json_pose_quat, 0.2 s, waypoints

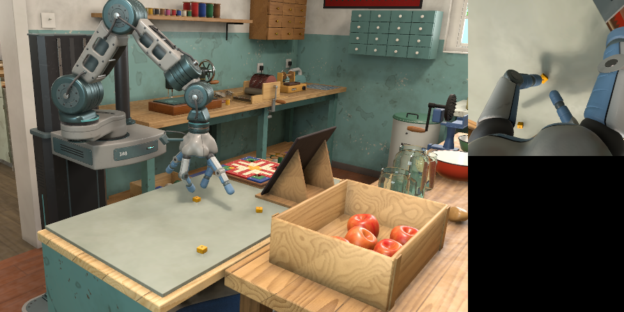R 459 32 59, -1 0 -100, 1 100 0, 28, tips 0 -24 157, 124 0 138, 0 23 158, -124 0 138. Base. Camera 1312 -853 507, -61 74 -28, 77 64 3
{"arm": {"position": [0.459, 0.032, 0.059], "rotation": [0.003, -0.006, -1.000, 0.001], "gripper": 0.028, "thumb": [0.000, -0.024, 0.157], "index": [0.124, 0.000, 0.138], "middle": [0.000, 0.023, 0.158], "ring": [-0.124, 0.000, 0.138]}, "base": [0.000, 0.000, 0.000]}

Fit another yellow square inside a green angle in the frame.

{"arm": {"position": [0.460, 0.026, 0.057], "rotation": [0.002, -0.007, -1.000, 0.003], "thumb": [0.000, -0.024, 0.158]}}
